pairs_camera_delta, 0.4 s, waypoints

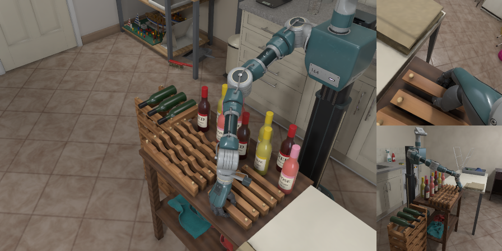R 158 314 1316, 42 60 68, -69 70 -19, 24, tips 15 30 125, 25 68 125, 4 69 125, -12 73 122, -28 75 109. Base. Camera 1146, -1 -74 -67

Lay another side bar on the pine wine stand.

position x=-1 y=-54 z=-48 grip=-15 thumb thumb_x=+1 thumb_y=+21 thumb_z=-7 index index_x=-1 index_y=-10 index_z=-3 middle middle_x=+1 middle_y=-10 middle_z=-4 ring ring_x=+0 ring_y=+1 ring_z=+0 little little_x=+0 little_y=+1 little_z=+0 | base forward=+0 left=+0 turn_left=+0.0
